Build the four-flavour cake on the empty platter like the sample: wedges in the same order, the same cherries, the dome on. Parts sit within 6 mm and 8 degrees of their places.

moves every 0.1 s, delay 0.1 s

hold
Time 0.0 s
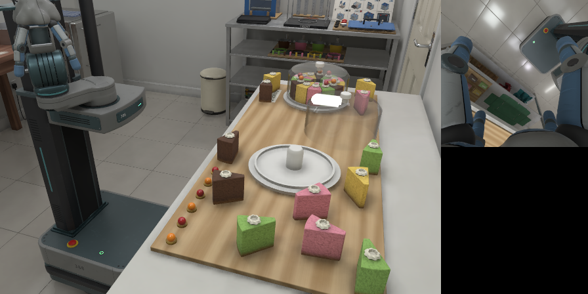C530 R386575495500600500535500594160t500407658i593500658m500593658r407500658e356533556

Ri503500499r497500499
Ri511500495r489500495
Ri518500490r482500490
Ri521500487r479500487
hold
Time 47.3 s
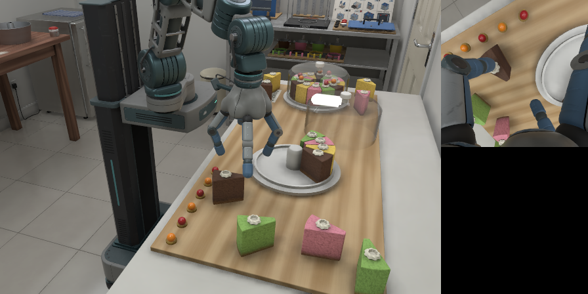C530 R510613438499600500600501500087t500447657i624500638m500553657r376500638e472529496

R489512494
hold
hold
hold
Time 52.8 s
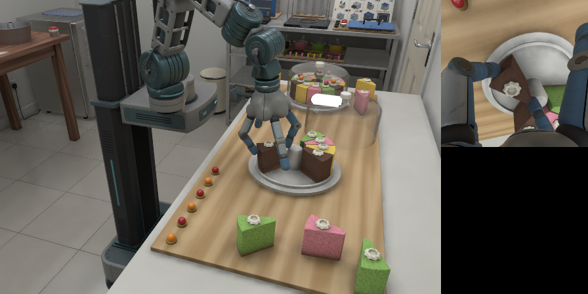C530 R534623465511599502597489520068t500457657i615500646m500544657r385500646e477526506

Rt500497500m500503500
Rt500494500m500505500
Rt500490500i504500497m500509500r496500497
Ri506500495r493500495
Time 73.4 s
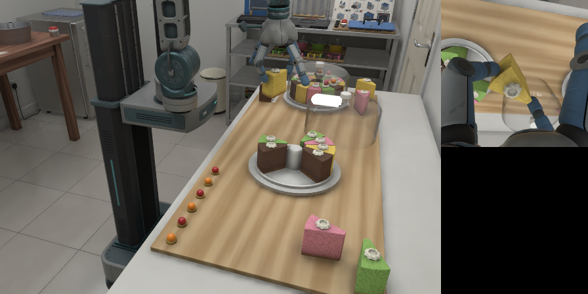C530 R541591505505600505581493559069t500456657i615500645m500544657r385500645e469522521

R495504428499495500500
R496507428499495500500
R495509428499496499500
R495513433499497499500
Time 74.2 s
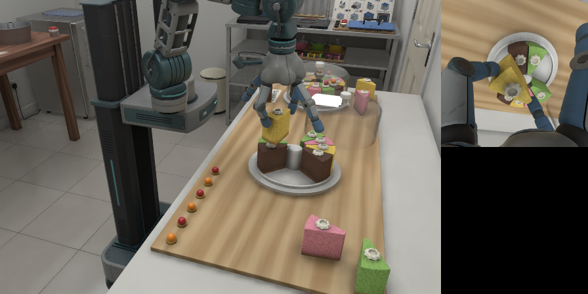C530 R537601457505600506574492566069t500456657i615500645m500544657r385500645e481529500

hold
hold
R501500501499500500500
hold
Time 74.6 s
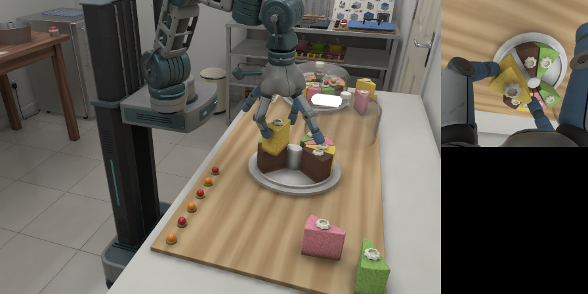C530 R537603455505600505575493566069t500456657i615500645m500544657r385500645e481529500

hold
hold
R502510501
R503521503
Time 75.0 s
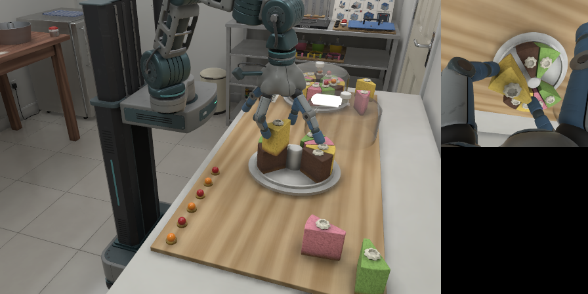C530 R537604455505600505575493566069t500456657i615500645m500544657r385500645e481529500

R504529504
R503530503501500499500
R501529502504499497500
R499527501507500493500e494509484
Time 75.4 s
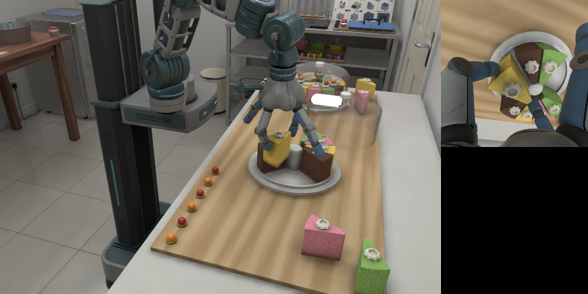C530 R539617457507600507574490566069t500456657i615500645m500544657r385500645e483531498

R496521499508500491500e489509482
R494513497507500491500
R496506498505500494500
R499502499m500498500
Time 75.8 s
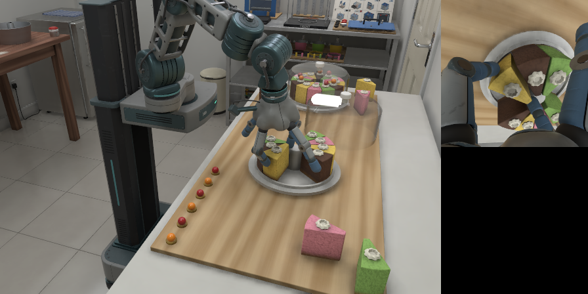C530 R537623456517597517572476565069t500456657i615500645m500544657r385500645e479534492

Rt500501500m500499500
Rt500499500m500501500
Rt500496500m500503500
Rt500494500m500505500
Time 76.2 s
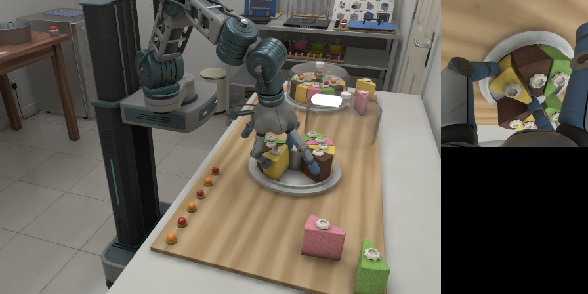C530 R537623456518597517572475565071t500454658i615500645m500545657r385500645e479534491

Rt500488500i504500497m500513500r496500497
Ri506500495m500511500r493500495
Ri507500494r493500495
Ri506500495r495500496
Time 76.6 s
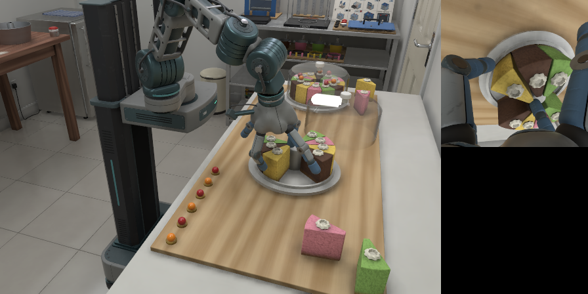C530 R537623456518597517572475565094t500443658i620500641m500556657r379500641e479534491

Rr497500497
hold
hold
R498489504t500502500m500497500
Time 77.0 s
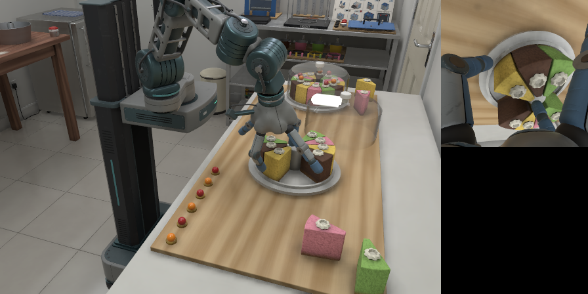C530 R537623456518597517572475565095t500443658i624500638m500557657r376500639e479534491

R497479511t500503500i496500503m500496500r502500502
R498475526499501500500t500502500i499500500m500497500r500500499
R500478541499501501500t500503500i497500502m500496500r502500501
R502482556499502502500i502500498r499500499
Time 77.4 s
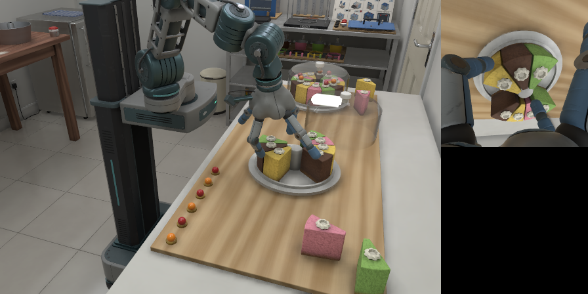C530 R537614466518597516573476564089t500445658i621500640m500554657r377500639e475528500

R503487565499502503500t500501500i501500499m500499500
R504492570499503504500i503500498m500501500
R504495571499503504500i501500500
R504497571498503504500i501500499
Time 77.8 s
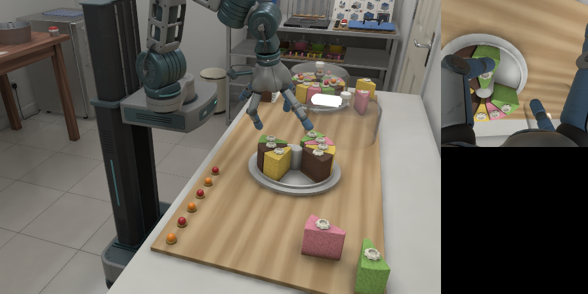C530 R538610498514598512577482561087t500446658i624500638m500553657r376500638e468523516

R504498571498504504500
R504499571498504504500
R504499571498504505500
R504500571498504505500
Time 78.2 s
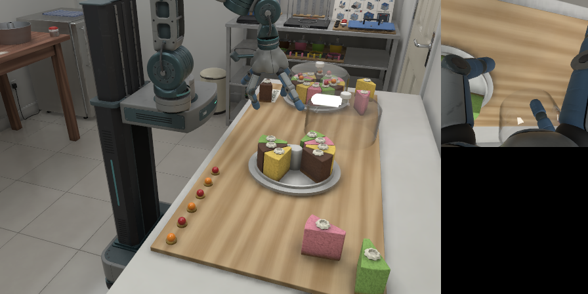C530 R539610523509599508581488557088t500446658i624500638m500553657r376500638e465522523

R505500571498504504500
R504501571498504504500
R504502571498503503500
R504504571498503503500
